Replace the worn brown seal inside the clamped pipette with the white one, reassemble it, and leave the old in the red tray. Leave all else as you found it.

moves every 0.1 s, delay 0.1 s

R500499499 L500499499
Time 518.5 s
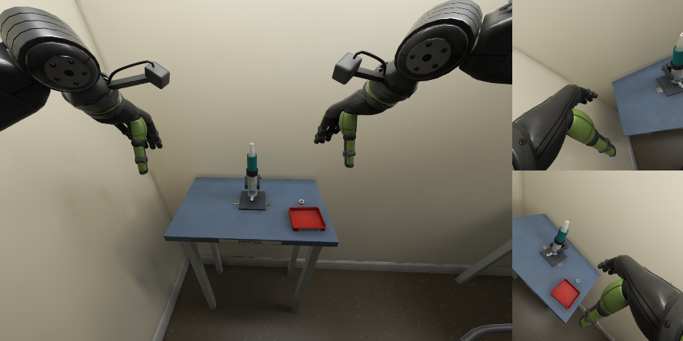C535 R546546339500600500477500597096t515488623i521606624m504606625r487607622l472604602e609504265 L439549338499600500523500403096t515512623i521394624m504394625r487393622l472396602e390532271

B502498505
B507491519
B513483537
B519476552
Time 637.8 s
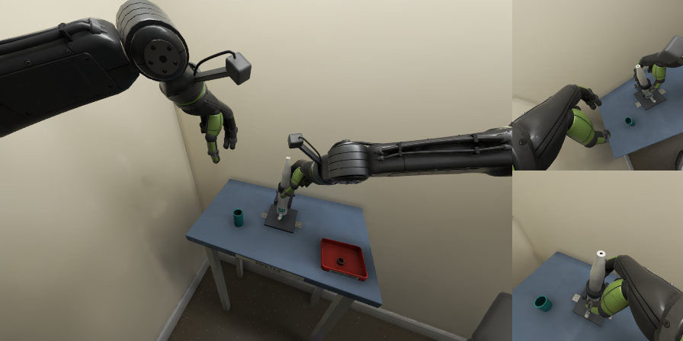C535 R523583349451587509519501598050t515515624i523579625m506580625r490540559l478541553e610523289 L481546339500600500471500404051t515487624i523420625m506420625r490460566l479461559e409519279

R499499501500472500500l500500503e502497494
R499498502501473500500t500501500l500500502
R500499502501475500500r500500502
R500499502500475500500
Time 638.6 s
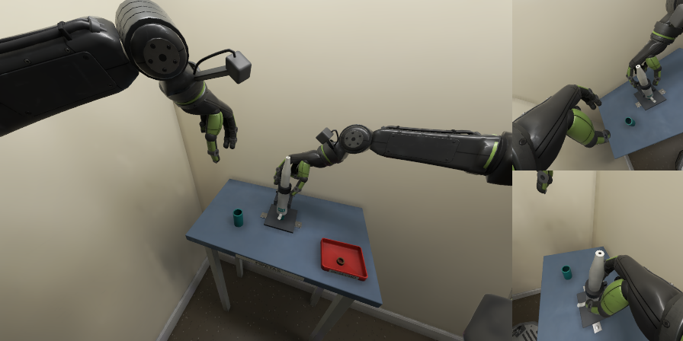C535 R524583350461587469440501580048t515515624i524578626m506578625r490541566l479539559e612534293 L481546339500600500471500404051t515487624i523420625m506420625r490460566l479461559e410519279

R497498499501474501500
R498499499501484501500
hold
R500499498
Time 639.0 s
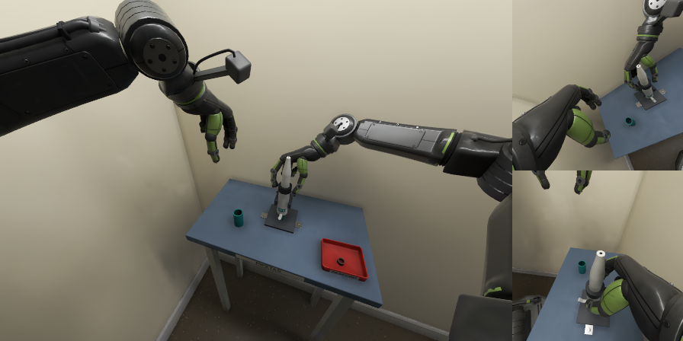C535 R523582349474587457414500552048t515515624i524578626m506578625r490540566l479539560e605537302 L481546339500600500471500404051t515487624i523420625m506420625r490460566l479461559e410519279

hold
Rt500502500i500497500m500497500
R500499499500501499500t500505500i500494500m500495500
Rm500495500
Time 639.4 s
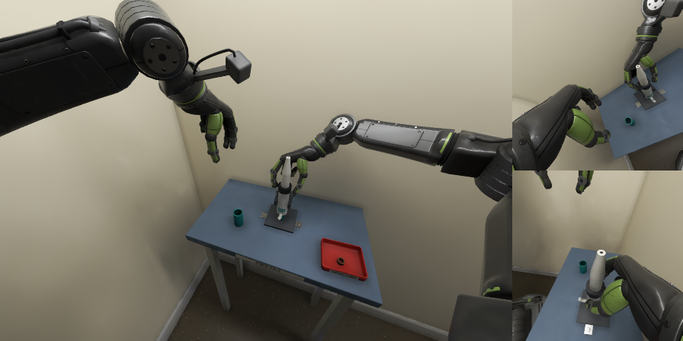C535 R523582349474587457414500551047t515516624i524578626m506578625r490540566l479539560e605537302 L481546339500600500471500404051t515487624i523420625m506420625r490460566l479461559e410519279

R500498499500501499500t500504500i500494500m500495500
Rt500504500i500494500m500495500
R500499498500501500500t500504500i500498500m500499500
R500499498t500504500
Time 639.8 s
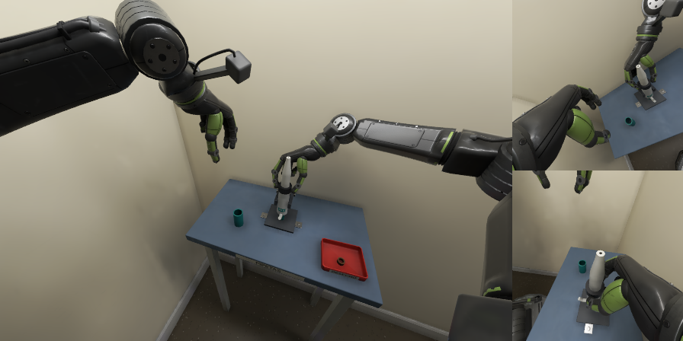C535 R524582349475587457415501552036t515521624i524572626m506573626r490540566l479539560e605537302 L481546339500600500471500404051t515487624i523420625m506420625r490460566l479461559e410519279

Rt500509498i499492498m500494498r500500499l500500499
R500499498500501500500t502522494i498484496m500486495r500500497l500500497
R500499498500507500500t503534487i497477493m499480492
R501498498501515500500t504534487m499480492r500500497
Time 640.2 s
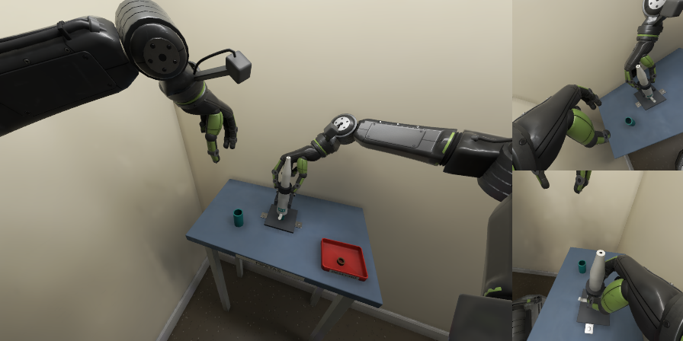C535 R524582349474587457415501553033t515524624i524571626m506572625r490540565l479539558e606537301 L482546339500600500471500404051t515487624i523420625m506420625r490460566l479461559e410519279

R502498497501525500500t504535486i497478493m500480493r500500497l501500498
R502499497500533499500l501501498
R501499497500534500500r500500497l501501498
R500498497501530501500r500500497l500500498e504474480
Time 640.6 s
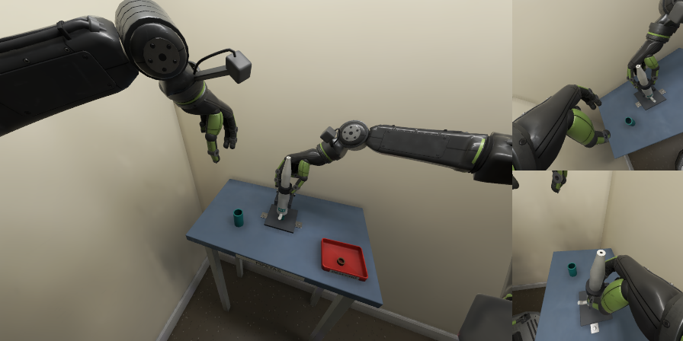C535 R524583349462587469438501579031t515524624i525570626m507571625r490540561l479540555e612534293 L482546339500600500471500404051t515487624i523420625m506420625r490460566l479461559e410519279

R500498497501526500500e493461483
R499498497500524500500r500501497l500500498
R500498497500522500500
R500498496500520500500e484473492
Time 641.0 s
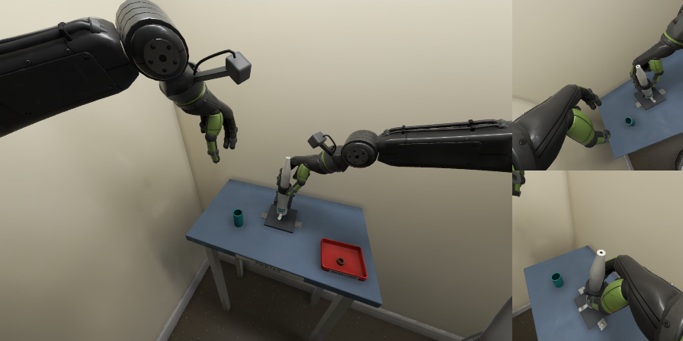C535 R524583349452587487475501597031t515524624i525569626m507570625r491540558l479540553e609519286 L481546339500600500471500404051t515487624i523420625m506420625r490460566l479461559e410519279

R500498496500519500500t505536486r499501499l500501499e496494498
R500498497500518501500
R500498497500517501500
R500497497500517500500t507535487r500502499l500501499
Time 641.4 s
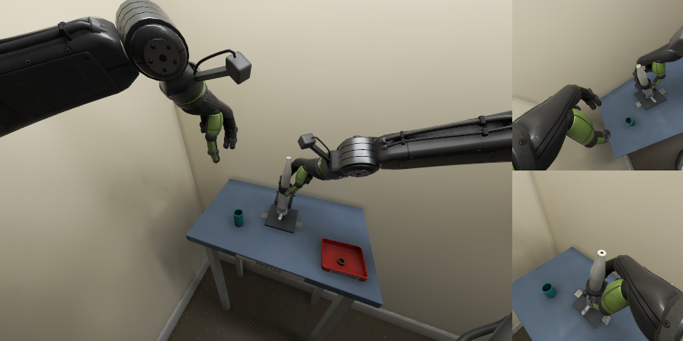C535 R524583349451587500502501600031t513525624i526570626m507571626r490542557l479541552e606512284 L481546339500600500471500404051t515487624i523420625m506420625r490460566l479461559e410519279

R500497498500517500500
R500497498501517500500t509535487i495478493m498479491
R500497498501512501500
R500497499501506501500
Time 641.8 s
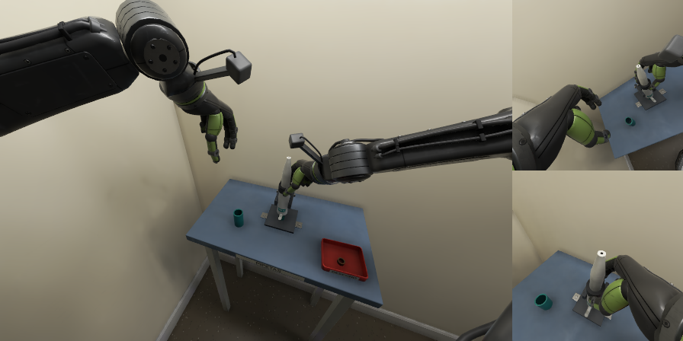C535 R524583348452587512526501597031t512525623i526570626m507572626r490543556l478542551e602510286 L482546339500600500471500404051t515487624i523420625m506420625r490460566l479461559e410519279

Rt511535486i496477492
hold
hold
R500497498501507500500
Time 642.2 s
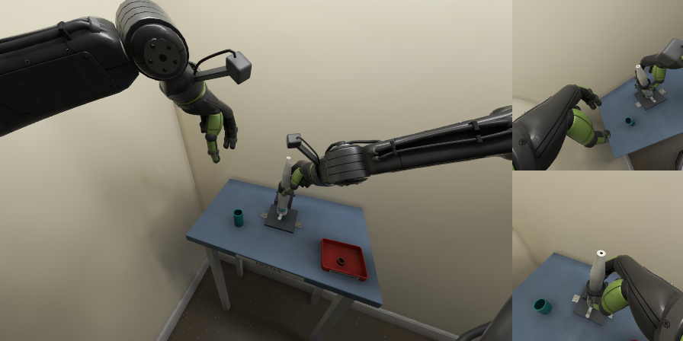C535 R524583348452587514530501595031t513525624i526570626m506571626r490543556l478542551e602510287 L482546339500600500471500404051t515487624i523420625m506420625r490460566l479461559e410519279

R500497497501514500500e488495507
R500497498500513500500t512535486
hold
hold
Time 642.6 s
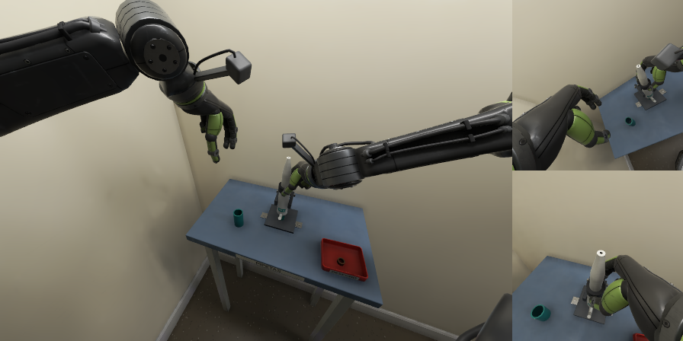C535 R524583348454587520542501591031t511525623i526570626m506571626r490543556l478542551e599509288 L482546339500600500471500404051t515487624i523420625m506420625r490460566l479461559e410519279

R500498498501509499500t516535486i495477492e494502508
R500498497501516499500e488502514
R500498498501513500500
hold
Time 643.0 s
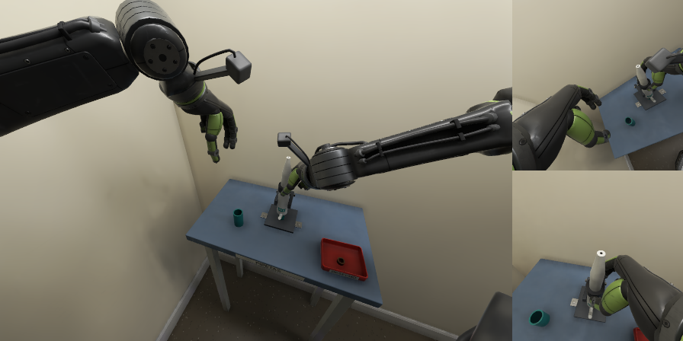C535 R524583348457587525551501586030t510525623i526570626m507571626r490543556l478542551e596509291 L481546339500600500471500404051t515487624i523420625m506420625r490460566l479461559e410519279

Rt520535486m498478491
hold
Rt515527491i496482494m499483493 Lt500499500
Rt506509498i498494498m501494498e499502503 Lt500494500i500503500m500503500
Rt500499500i500501500m501501500 Lt500499500i500500501m500501500
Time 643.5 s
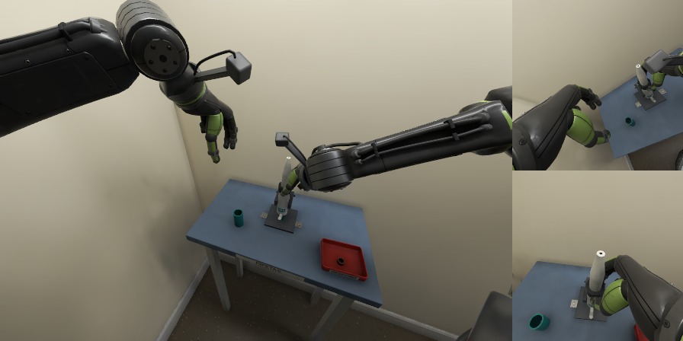C535 R524583348458587526554501584030t509525623i526570626m506572626r490543556l478542551e596509292 L482546339500600500471500404051t515486624i523420625m506420625r490460566l479461559e410519279

Rt500497500i500503500m500503500e500503503 Lt500492499i500504500m500504499r500500499l500500499
Rt500496500i500505500m500505500 Lt500501500i500501500m500500501r500500501l501500500
Rt504484501i500517499m500516499r500498504l500498504 Lm500499500
R499499498t506478501i499518499m500516499l500499503 L499500499500499500500i500499500m500499500r500500501l500500501
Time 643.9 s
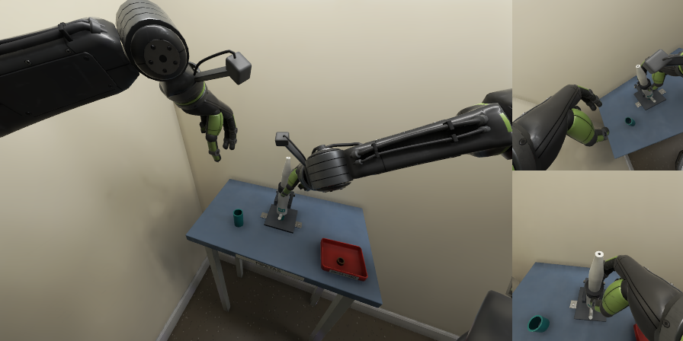C535 R524583348458587527555501583037t508522623i526573626m507574626r490543556l478542551e596511293 L481546339500600500471500404043t515481624i523423625m506423625r490460565l479461559e410519279

R504498495t506485501i498513499m500511499r500498507l501498506 L500504499500498500500t500502500
R511496491500499500500t503494500i498504500r500500504l500500503 L501511500500496500500
R520494486t501501500r500500504l500500503 L502523502500492500500e502502503
R527492484500497499500t501501500l500500502 L503534504500489500500e504504505
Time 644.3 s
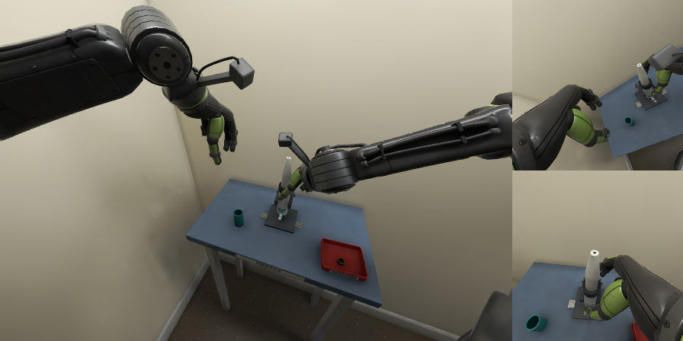C535 R527582347458587527555501583071t514503624i524590625m507590625r490541562l478540556e600511291 L482549340500600500474500403047t515484624i523422625m506422625r490460566l478461560e410519280

R527491486500493497500r500500502 L504541505500486500500
R522491490500488495500r500500502 L504545505500485500500
R518492495500485493500l501500501 L504547506500485500500
R515492498500484492500r500499501 L504546506500485500500
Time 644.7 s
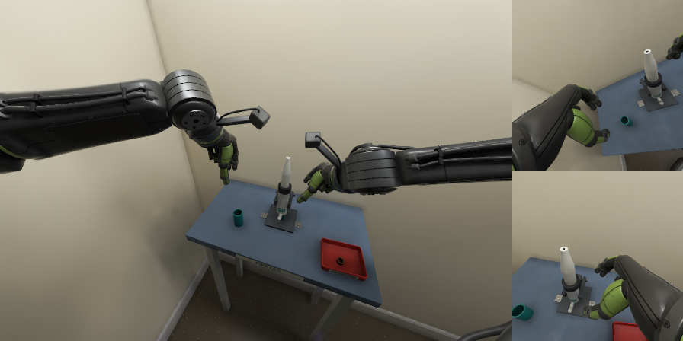C535 R537579341459588523546499589070t515504624i524589625m507590625r490541565l478540558e614519279 L483566342500600500493500400047t515485624i523422625m506422625r490460566l478461560e412522283

R513492499500483491500l500499501 L503546506500485500500e516513514
R513492498501483492500l500499501 L503545505500485500500e517513513
R514492498501483492500 L503543503501488500500
R514492498501483492500 L502537502501493500500
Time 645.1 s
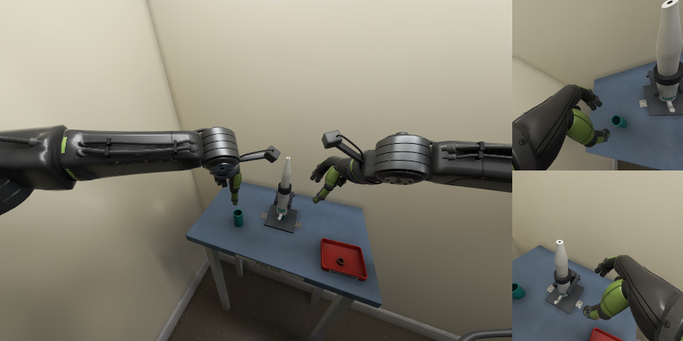C535 R544576340465593514522494597070t515504624i524589625m507590625r490540566l478539560e623529272 L485587345500600499516499401047t515485624i523422625m506422625r490460566l478461560e419529289

R513492498501483492500 L500526501500497500500
R513492498500483491500 L499516500
R513492498500484491500 L499507498
R513492498501484492500
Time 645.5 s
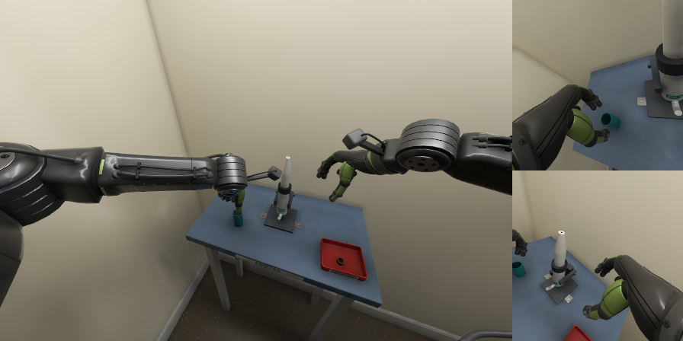C535 R551573340473596506496492600070t515504624i524589625m507590625r490540566l479539560e627539268 L486600346500600500523500403047t515485624i523422625m506422625r490460566l478461560e421535293

R514492498501483492500
R514493498500483492500
R513492498500483492500
R513492498501483492500
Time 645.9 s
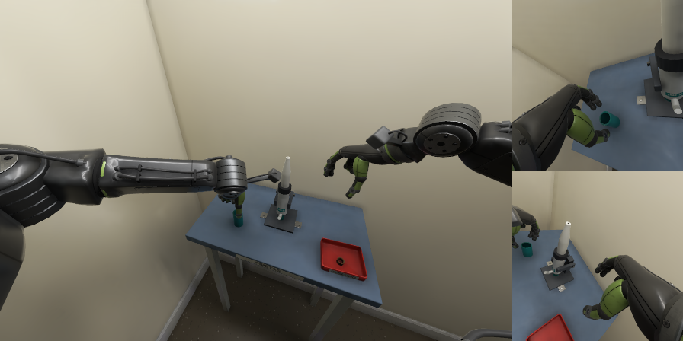C535 R557570339483599501471494595070t515504624i524589625m507590625r490540566l479539560e628545267 L486600346500600500522500403047t515485624i523422625m506422625r490460566l478461560e421536293

R513492498501484492500
R513492498501484492500
R511493498500486493500
R508495498500489494500
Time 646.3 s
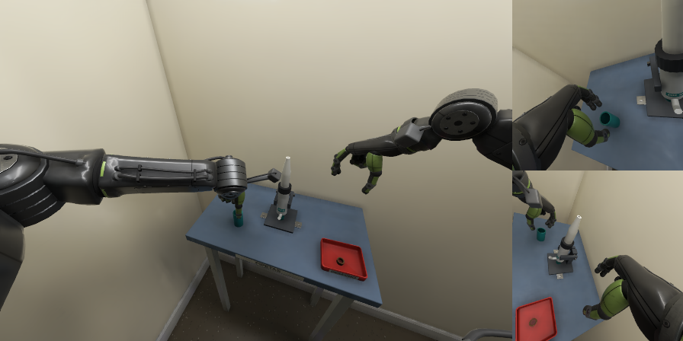C535 R564567339495600500447497585070t515504624i524589625m507590625r490540566l479539560e628545267 L486600346500600500522500403047t515485624i523422625m506422625r490460566l478461560e421536293

R504497498
R501498499500498499500
hold
hold
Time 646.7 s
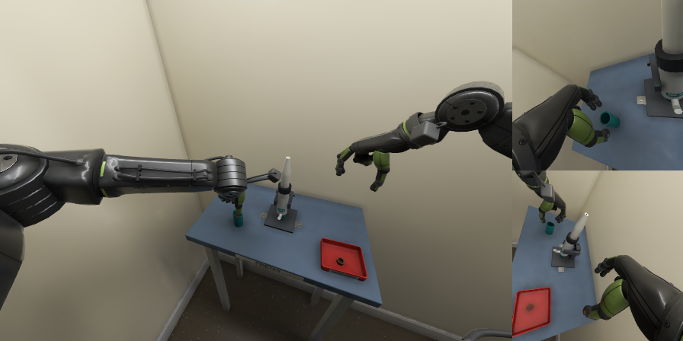C535 R566566338500600499439500579070t515504624i524589625m507590625r490540566l479539560e628544267 L486600346500600500522500403047t515485624i523422625m506422625r490460566l478461560e421535293

L499504500500499500500
L499509501
L500516501
L500519500
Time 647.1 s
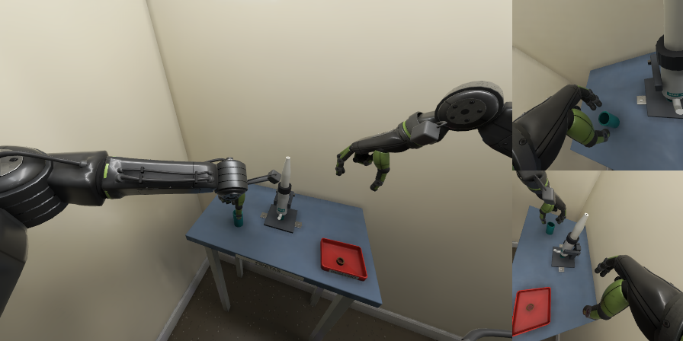C535 R566566338500600499439500579070t515504624i524589625m507590625r490540566l479539560e628543267 L485602346500600500523500403047t515485624i523422625m506422625r490460566l478461560e422537293

L499517499e503508503
L499511499e501503501
L499505499
hold
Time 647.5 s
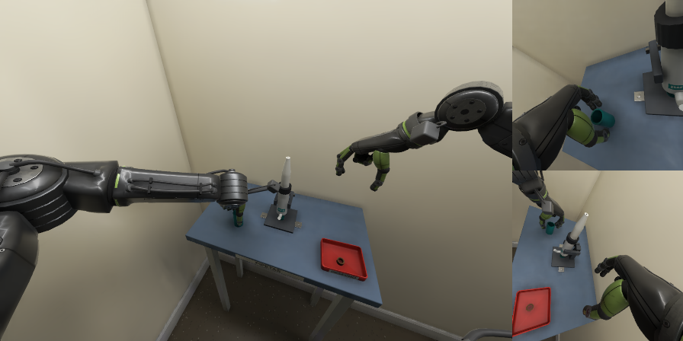C535 R566566338500600499439501579070t515504624i524589625m507590625r490540566l479539560e628543267 L486610347500600500523500403047t515485624i523422625m506422625r490460566l478461560e422540294

hold
hold
Lt500495500i500505500m500505500
L499499498501501499500
Lt500495500i500505500
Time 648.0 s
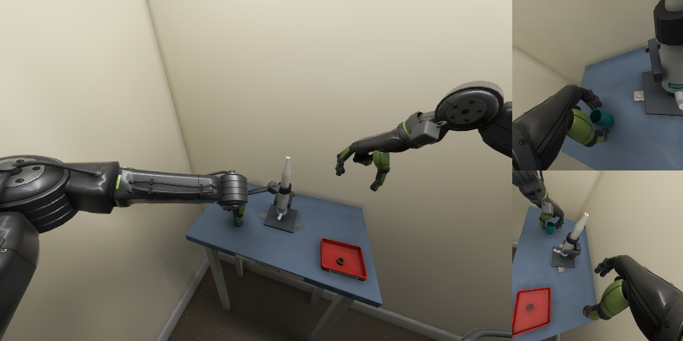C535 R566566338500600499439500579070t515504624i524589625m507590625r490540566l479539560e628543267 L486610347500600500523500403043t515483624i523425625m506424625r490460566l478461560e422540294

Lt500496500i500505500m500504500
Lt500496500i500505500m500504500
Lt500496500i500505500m500504500
Lt500496500i500505500m500504500
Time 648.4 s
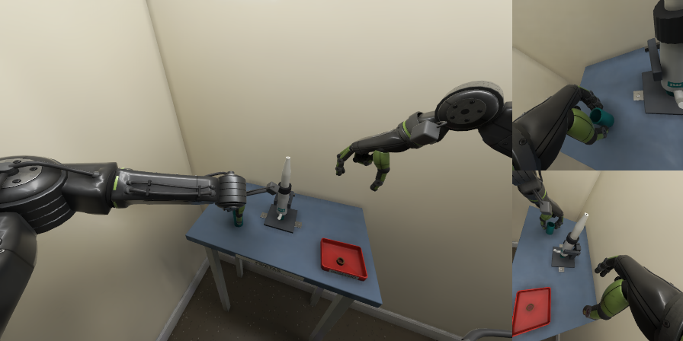C535 R566566338500600499439500579070t515504624i524589625m507590625r490540566l479539560e628543267 L485610346500600500522500403032t515477624i523431625m506430625r490460566l478461560e422541294

Lt500496500i500505500m500504500
Lt500499500i500503500m500504500
Lt500501500i500500499m500502500
Lt501486497i499506498m500505498r500500499l500500499
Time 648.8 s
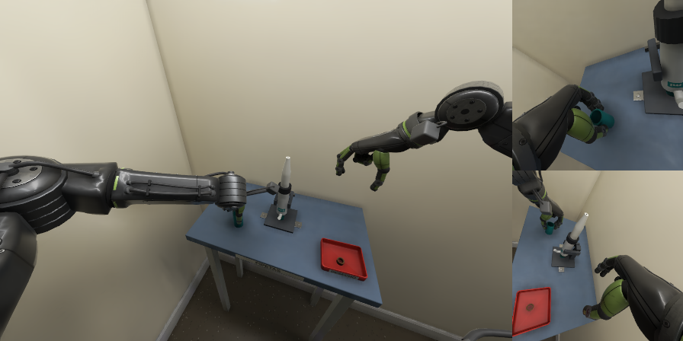C535 R566566338500600499439500579070t515504624i524589625m507590625r490540566l479539560e628543267 L485610346500600500522500403027t515476625i524434626m506433625r490460566l478461560e422541294

L500498499t502472491i498512496m500510496r500500497l501500497
L500494499t504464486i498517495m499515494
L499488499i498518494m499515493r500500497l501499497
L499480499m499516493r500500497l501499497
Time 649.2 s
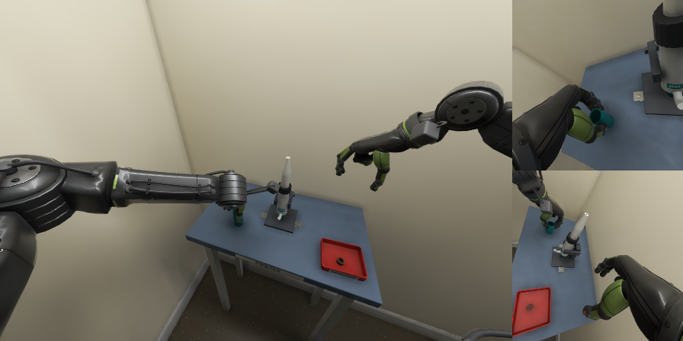C535 R566566338500600499439501579070t515504624i524589625m507590625r490540566l479539560e628543267 L486609346500600500522500403023t515473624i524435625m506433625r490460564l479461557e422540294

L499475499t503471489i497517494m500515494r500500497
L499478499t502477493i497514496m500511496r500500497l500500498
L500485499r500500497l500500498
L500492499l500500498
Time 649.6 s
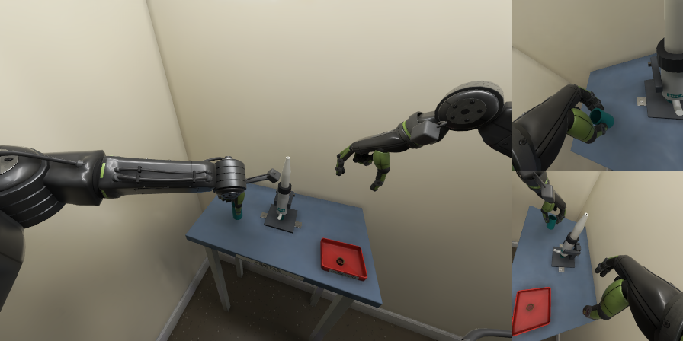C535 R566566338500600499439500579070t515504624i524589625m507590625r490540566l479539560e628543267 L485600346500600501522500403023t515473624i524435625m506434625r491460560l479460554e421536293

Lt503476492i498513496r500499498l500499498
hold
hold
L501494499500501500500r499499499l500499499
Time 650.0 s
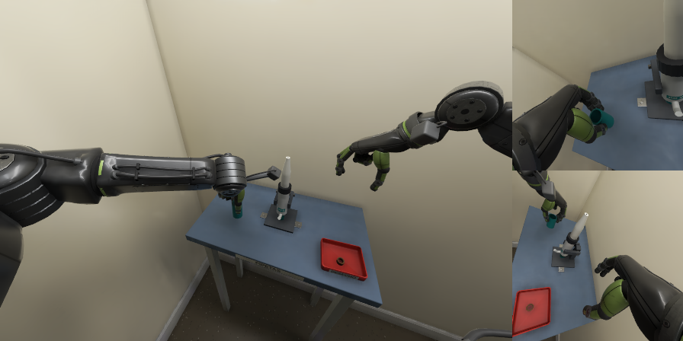C535 R566566338500600499439500579070t515504624i524589625m507590625r490540566l479539560e628543267 L486599346500600500522500403023t515473624i524435625m506434625r491459558l479459552e421535292

L503486499500502500500e505491499
L507475500501505500500e505486497
L511465500501507500500r500499499e505484496
L514458500500508500500e507483496
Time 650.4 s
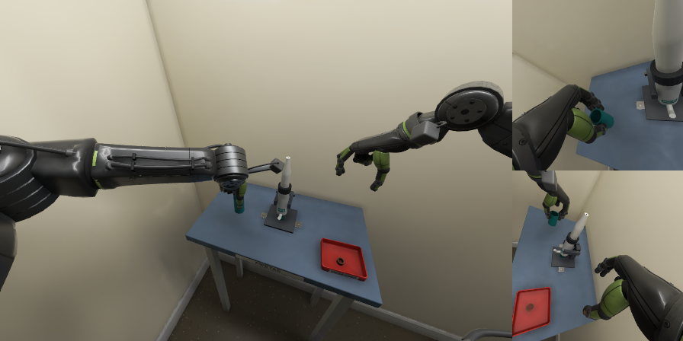C535 R566566338500600499439501579070t515504624i524589625m507590625r490540566l479539560e628543267 L488591347500600501517501402023t515473624i524435625m506434625r490459557l478458551e422532292

L515455500500509500500e508483496
L515454500500510499500e509483495
L515453500500510499500
L515454500500510500500
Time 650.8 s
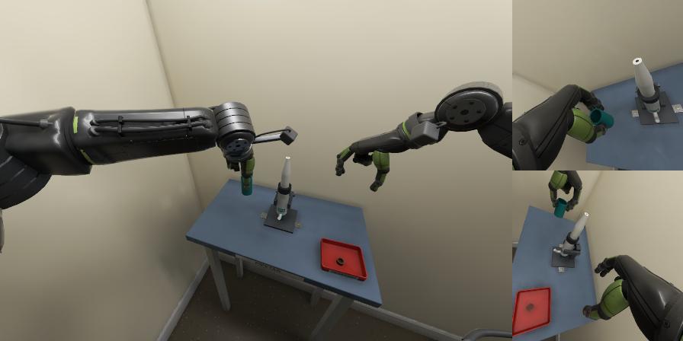C535 R566566338500600499439501579070t515504624i524589625m507590625r490540566l479539560e628543267 L495572347501600500504500400023t515473624i524435625m506434625r490458556l478458551e425524289

L515454500501509500500
L515453501501509499500
L517455501500510499500
L524462501500510499500e527488498
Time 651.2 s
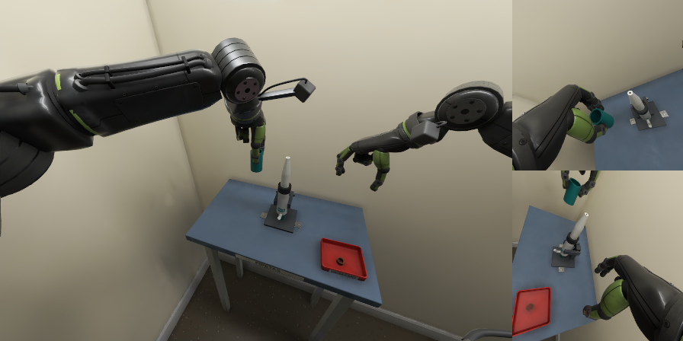C535 R566566338500600499439500579070t515504624i524589625m507590625r490540566l479539560e628543267 L502552348501600501489501401023t515473624i524435625m506434625r490458556l478458551e430519288

L533472502501510500500e534492500
L538484502501510500500e537495501
L536495502500508499500t504474491i498514495m500512495r500499499e535495498
L524503501500505499500t504476492e523498498
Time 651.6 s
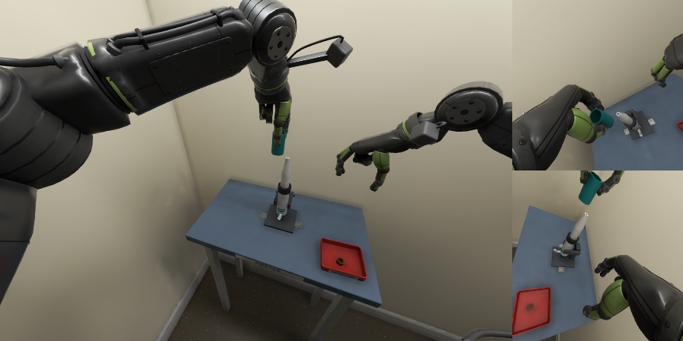C535 R566567338500600499439501579070t515504624i524589625m507590625r490540566l479539560e628543267 L517542349502600500474500403023t515473624i524435625m506434625r490458556l478458551e444515288

L510507500
L502505499i497513496m500511496
hold
L499499499501500500500
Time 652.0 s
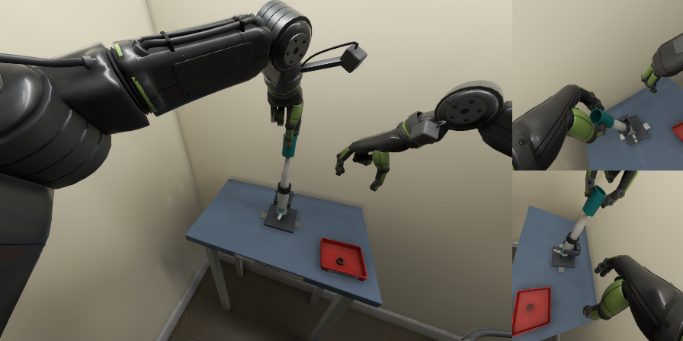C535 R566566338500600499439501579070t515504624i524589625m507590625r490540566l479539560e628543267 L522544350502600500471501404024t515474624i524435625m506434625r490457556l478458551e449515287

hold
L499500499
L498505499
L498512499
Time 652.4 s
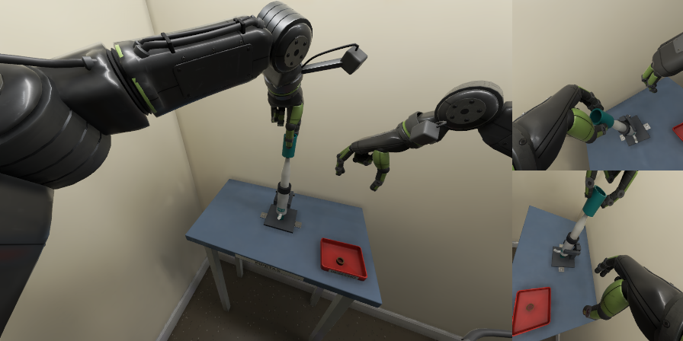C535 R566566338500600499439500579070t515504624i524589625m507590625r490540566l479539560e628543267 L522545350502600501471501404024t516474624i523435625m506434625r490457556l478458551e449515288

L499520499
L500526499
L499527498
L499525498
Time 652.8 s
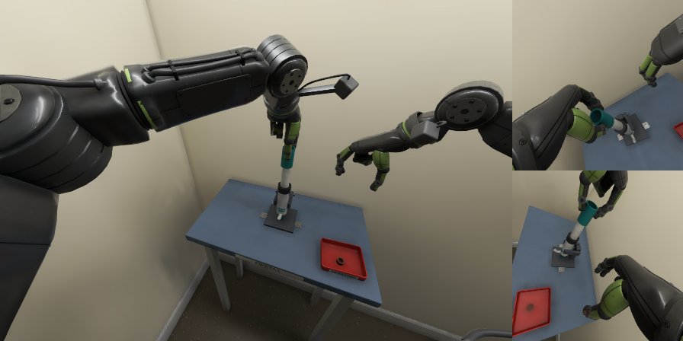C535 R566566338500600499439500579070t515504624i524589625m507590625r490540566l479539560e628543267 L522555350502600501471501404024t516474624i523435625m506434625r490457556l478458551e447518290

L499524499
L499524499e498507504
L499521498e499505503
L499514499t502475492
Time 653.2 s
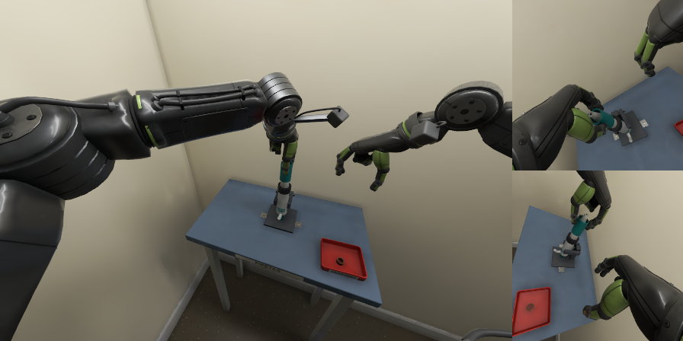C535 R566566338500600499439500579070t515504624i524589625m507590625r490540566l479539560e628543267 L522566350502600501471501404024t516474624i523435625m506434625r490457556l478458551e444522292

L499507499
hold
hold
hold
L499501499t502470489i498517494m499514494
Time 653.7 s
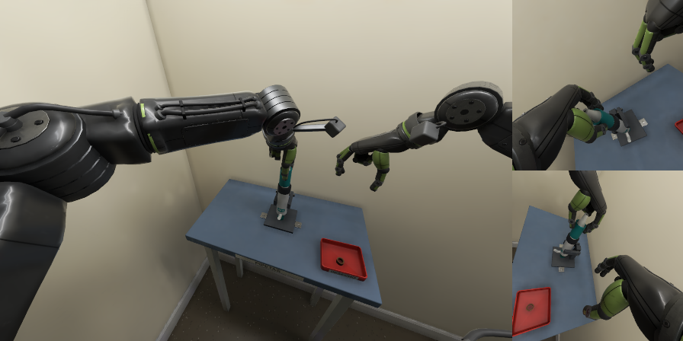C535 R566566338500600499439500579070t515504624i524589625m507590625r490540566l479539560e628543267 L522569350502600501471501404024t516473624i523435625m506434625r490457556l478458551e444524292

L499504500t502469488e501508504
L499507500m500515494e500512505
L499507500t503469488e500511504
L498510500t504465485i498519493m500516493
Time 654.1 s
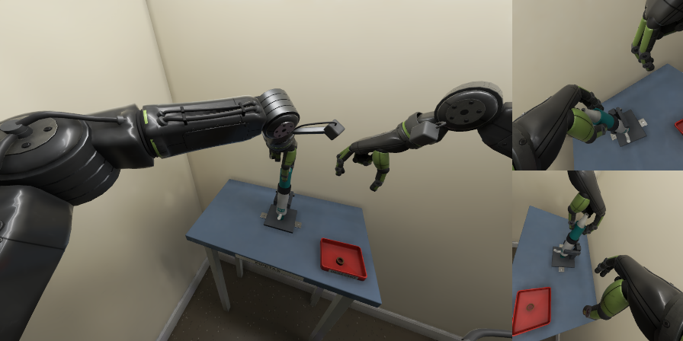C535 R566566338500600499439500579070t515504624i524589625m507590625r490540566l479539560e628543267 L522570350502600501471502404023t515473624i523436625m506434625r490457556l478458551e443526294

L499513500t505461483i497521492m499518492
L499516500t505460481m499519491
L499517500m499518492
L498517500t505460481
